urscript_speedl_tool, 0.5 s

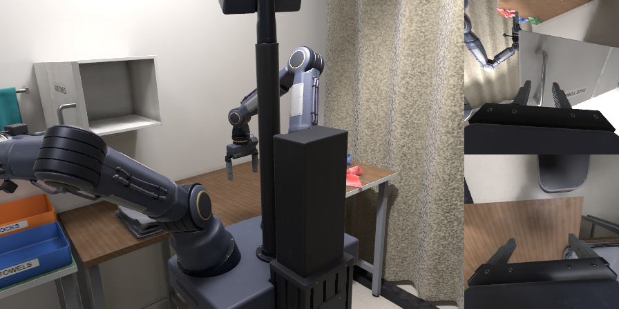R 16 462 1303, 0 100 0, -81 0 -59, 110. L -454 181 871, 45 1 89, -89 0 45, 44. Base. Camera 665, -2 28 96, 100 6 0

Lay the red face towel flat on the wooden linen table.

speedl(in_tool([0.001, 0.001, 0.000, 0.00, 0.00, 0.00]), a=5) # right
rq_move(1) # right
speedl(in_tool([0.000, -0.001, -0.020, 0.00, 0.00, 0.00]), a=5) # left
rq_move(154) # left
set_base([0.000, 0.000, 0.000])
